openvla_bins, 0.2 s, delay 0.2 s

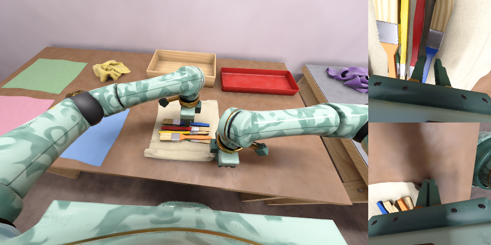R 122 122 468, 0 54 84, -6 84 -54, 2. L 14 -5 551, 0 55 84, 8 -83 54, 22. Base. Camera 482, 0 -54 -84

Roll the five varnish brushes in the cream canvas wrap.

128 128 128 128 128 128 7 128 128 128 128 128 128 50 128 128 128
